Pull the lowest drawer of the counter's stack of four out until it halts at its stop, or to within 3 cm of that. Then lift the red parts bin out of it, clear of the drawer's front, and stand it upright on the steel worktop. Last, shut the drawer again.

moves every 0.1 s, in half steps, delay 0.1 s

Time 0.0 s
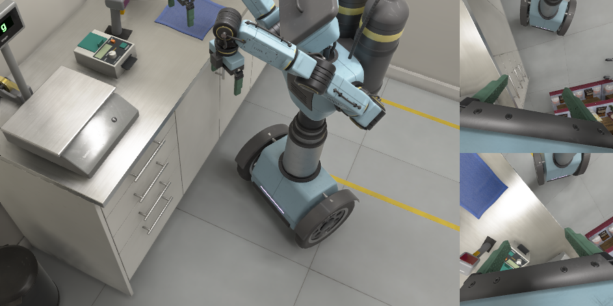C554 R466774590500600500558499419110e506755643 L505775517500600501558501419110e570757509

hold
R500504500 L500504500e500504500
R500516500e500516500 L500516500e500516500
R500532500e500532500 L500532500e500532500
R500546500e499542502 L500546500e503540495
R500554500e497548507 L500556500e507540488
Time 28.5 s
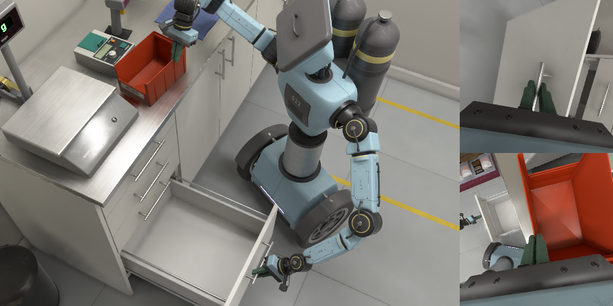C554 R460810573478593472417497555003e490800648 L539971440426567505438428530012e629880454

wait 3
R500500500502500500500
R500502500502500500533
R500504500
hold
hold
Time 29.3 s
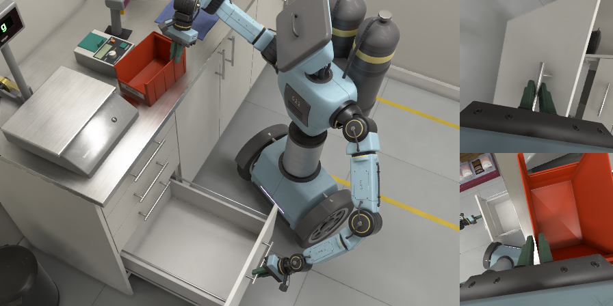C554 R460810573479594472417497555011e490800648 L539970440425567505438428530012e629880454

hold
hold
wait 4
R500500502
hold
hold
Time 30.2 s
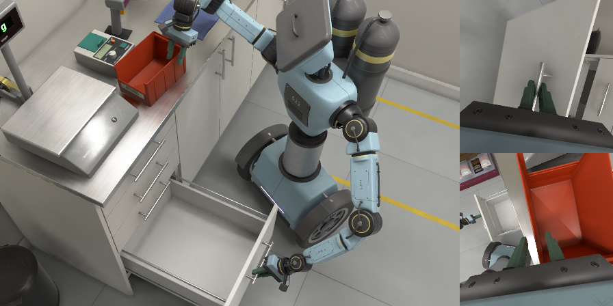C554 R460811574479594473417497555036e490800648 L539971440426567505438428530012e629880454

hold
R500486500 L489502507
R500470500 L477504514501500498500
R500450498 L458504522
R503438495502500500500 L443504530
R525442476509500502500e527444459 L430504535
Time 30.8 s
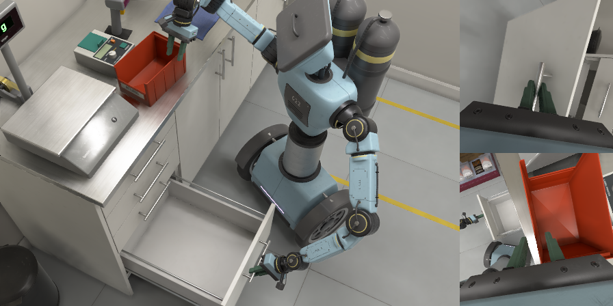C554 R460806574479594472416497555036e491797646 L536971442426567505437428530012e626880454

R545460455515498505500e533438447 L419504541
R560492441520500506500e522456446 L413504543
R565526436519500504494e517468451 L412504543
R563550436515500505500e513478458 L412504543
R558562439514500505494e505488460 L413504543500500500500
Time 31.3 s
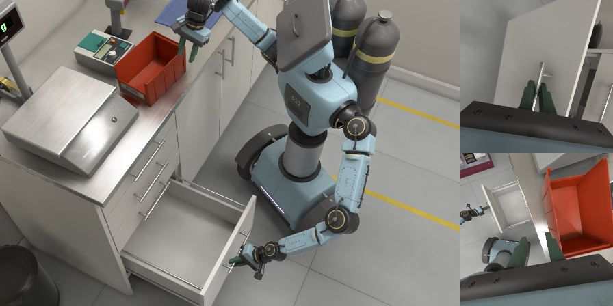C554 R471797563476596484416488554036e497784632 L516971451426567505437428530012e607882457

R551574445513498503500e499496459 L415504542
R546584450513498501494e495502460 L419504539
R539590456511498502500e491506461 L434504534
R534594459509498502494e490510459 L449504526
R533596464509498502500 L463504519
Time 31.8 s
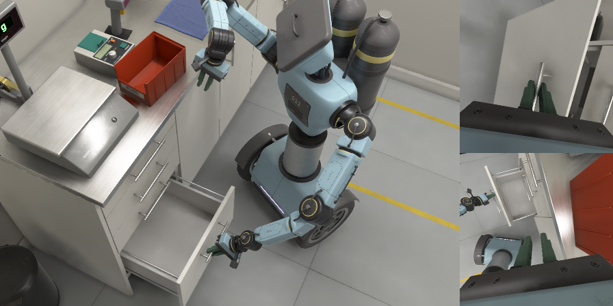C554 R486819547473596497416478550018e497783621 L492971463426567506437428530012e586883467

R529598466509498502496 L475504514500498500518
R527598467508498500500 L487504507
R527598467508498500493 L497500503
R528600469507498503500 L510490498
R530600468506498501500e498522439 L522480497
